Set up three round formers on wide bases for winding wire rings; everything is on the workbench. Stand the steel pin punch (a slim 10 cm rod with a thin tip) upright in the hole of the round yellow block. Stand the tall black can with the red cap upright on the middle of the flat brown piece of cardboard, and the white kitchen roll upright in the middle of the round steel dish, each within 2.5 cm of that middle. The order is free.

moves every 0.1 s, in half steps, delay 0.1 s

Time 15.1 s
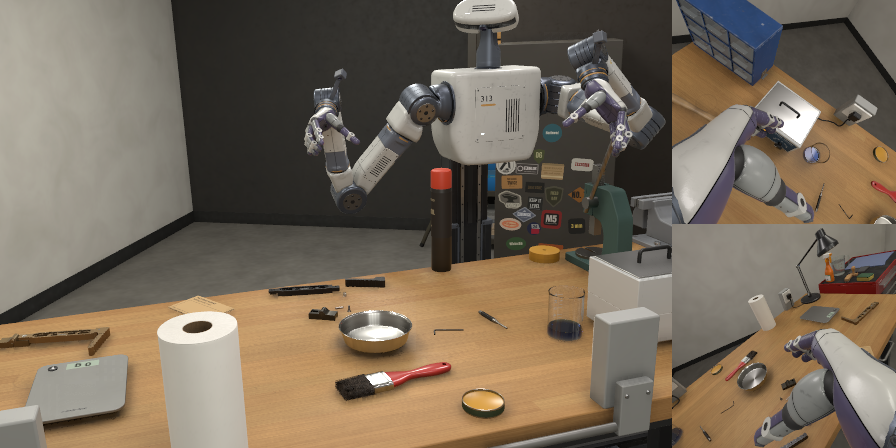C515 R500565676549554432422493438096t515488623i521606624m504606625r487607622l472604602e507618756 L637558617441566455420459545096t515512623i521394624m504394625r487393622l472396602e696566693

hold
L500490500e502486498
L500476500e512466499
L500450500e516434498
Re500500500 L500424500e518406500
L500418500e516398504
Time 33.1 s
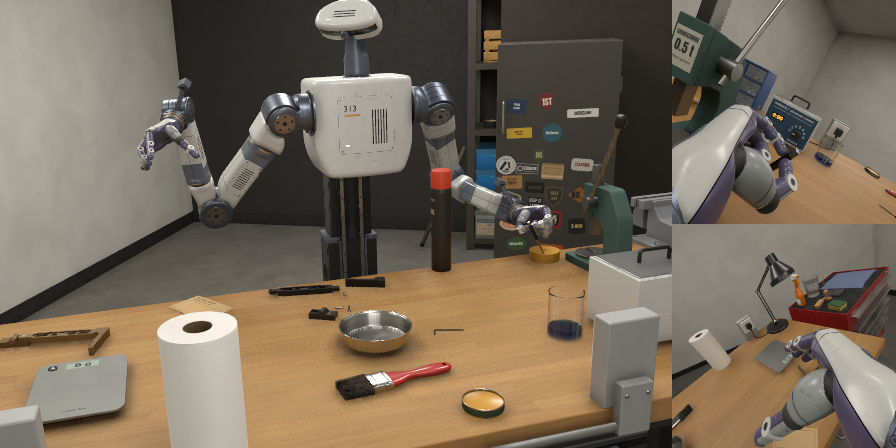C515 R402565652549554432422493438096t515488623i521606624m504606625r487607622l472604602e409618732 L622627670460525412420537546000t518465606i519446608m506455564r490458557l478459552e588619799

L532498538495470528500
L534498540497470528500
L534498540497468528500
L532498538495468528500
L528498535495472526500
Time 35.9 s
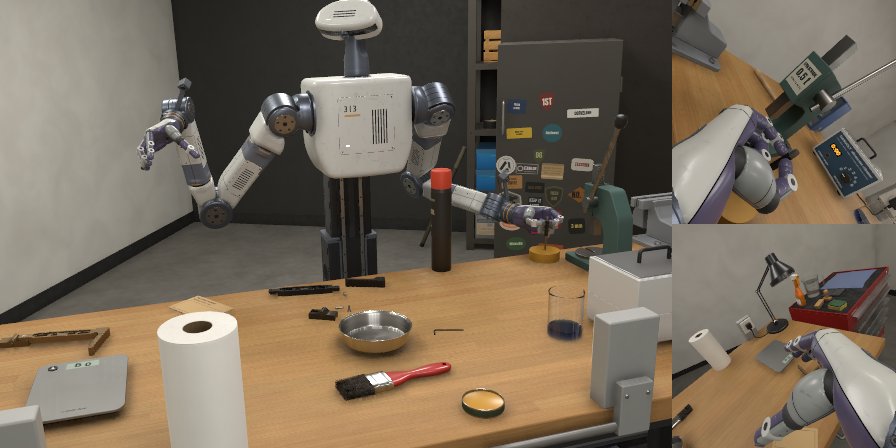C515 R402565652549554432422493438096t515488623i521606624m504606625r487607622l472604602e409618732 L638629687497509400400500503000t518465606i519446608m506455564r490458557l478459552e567619801

hold
L500504500
hold
hold
Lt500498500
L500502504m500500501r500500501
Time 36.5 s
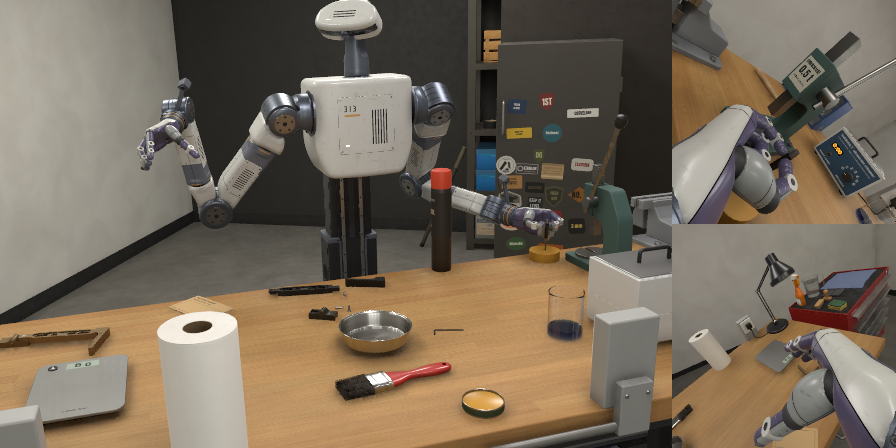C515 R402565652549554432422493438096t515488623i521606624m504606625r487607622l472604602e409618732 L638631687497509400400500503000t518465606i519446608m506455564r490458557l478459552e566619800

L499506506i500503498m500500502l501501501
L499508510i500502499m500500503r500501502l501501502
L499508510t500498499r500501502
L501506510m500501502r500501502l500500502
L501506510m500501502
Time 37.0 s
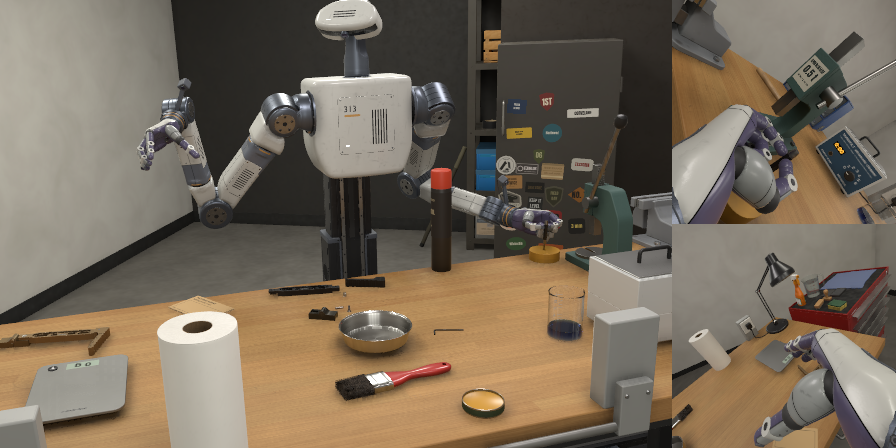C515 R402565652549554432422493438096t515488623i521606624m504606625r487607622l472604602e409618732 L638632689497509400400500503000t518466607i519446608m507456567r490459560l479460554e564619800

L501506512r500500501
L501506512i500502499r500500501
L501506510m500500501e485502494
L499508508l500501501e485504492
L500510504e487504491
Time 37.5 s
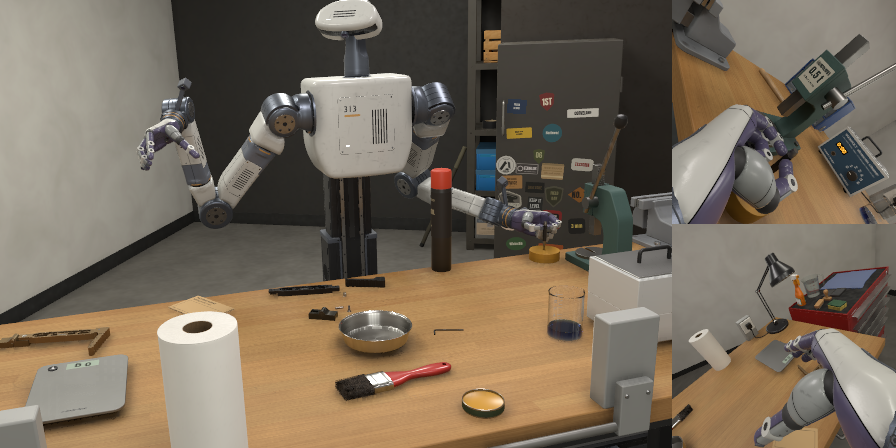C515 R402565652549554432422493438096t515488623i521606624m504606625r487607622l472604602e409618732 L638634691497509400400500503000t518466607i519446608m507457569r490459561l478460555e562619800

L500512502e493504493
L500512500e495504493
L500498500e502500502
hold
hold
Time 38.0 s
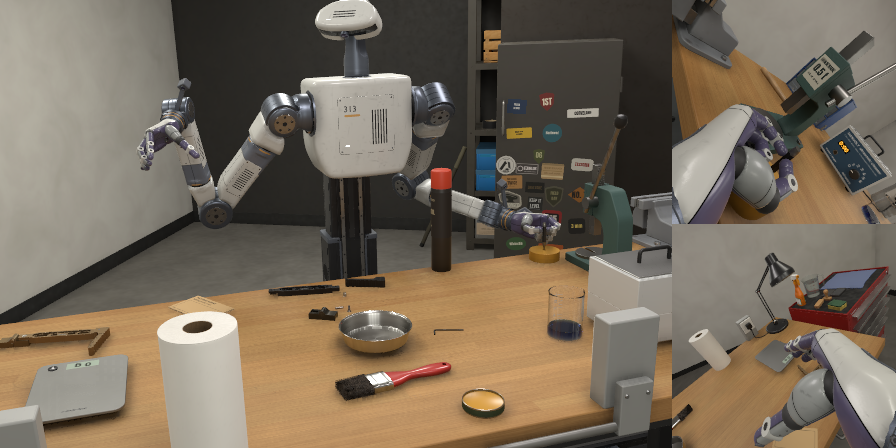C515 R402565652549554432422493438096t515488623i521606624m504606625r487607622l472604602e409618732 L638635692497509400400500503000t518466607i519445608m507457569r490459561l478461556e560620799

hold
hold
hold
L500504500
L500506500
hold
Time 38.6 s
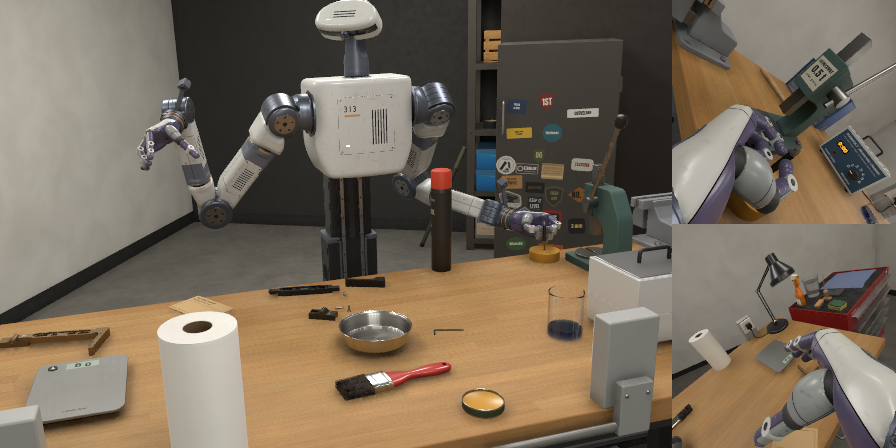C515 R402565652549554432422493438096t515488623i521606624m504606625r487607622l472604602e409618732 L638635692497509400400500503000t518466607i519445608m507457569r490459561l478461556e560620799

Lt500499500i500501499m500500501
hold
Lt500501500i500499500m500500499
Lt500503500i500497500m500500499
Lt500506500i499495500
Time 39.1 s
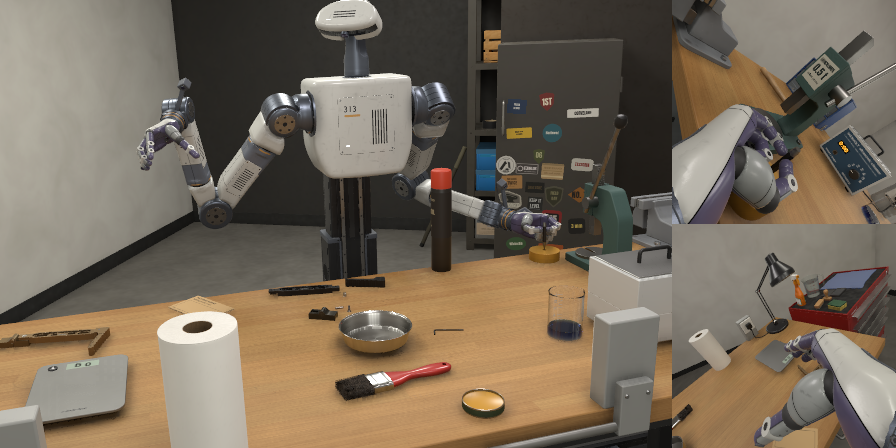C515 R402565652549554432422493438096t515488623i521606624m504606625r487607622l472604602e409618732 L638636692497509400400500503000t518466607i519445608m507457569r490459561l478461556e560620798

Lt499508500i498488500m500500502r500500502l500500502
Lt500505500r500501503
Lm500500504r500501503
Lm500500504r500500502l501500501
Ll501500501
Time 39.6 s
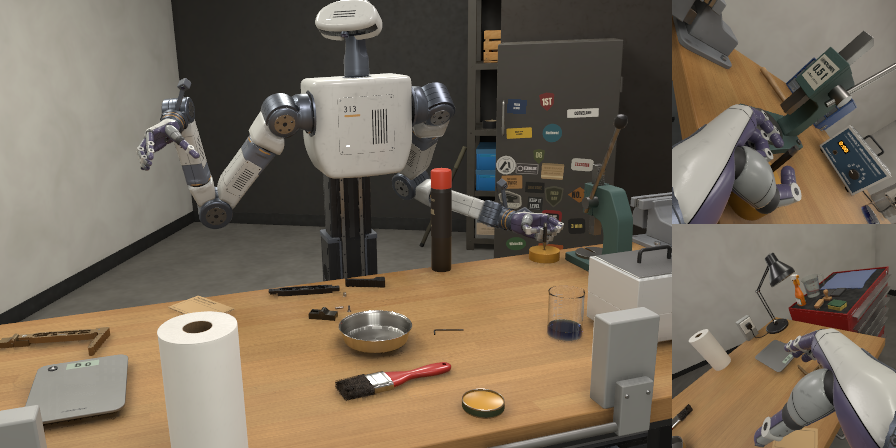C515 R402565652549554432422493438096t515488623i521606624m504606625r487607622l472604602e409618732 L638636692497509400400500503014t517474607i517433608m507457571r490460564l478461558e560620798

Lr500500501
Ll500500501
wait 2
L502490500
L502476500
L500462502
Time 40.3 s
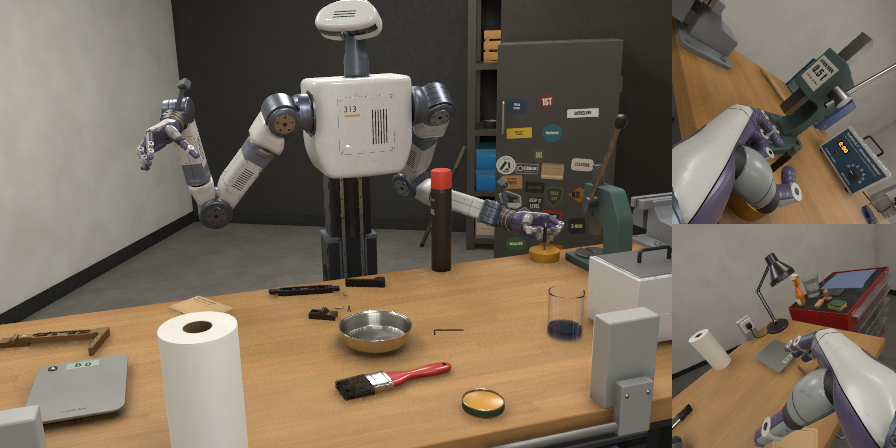C515 R402565652549554432422493438096t515488623i521606624m504606625r487607622l472604602e409618732 L639634692497509400400500503014t518474607i517432608m507457574r490460566l478461559e560620799

L498452504
L499440512
L500428522
L500416534
L502410540
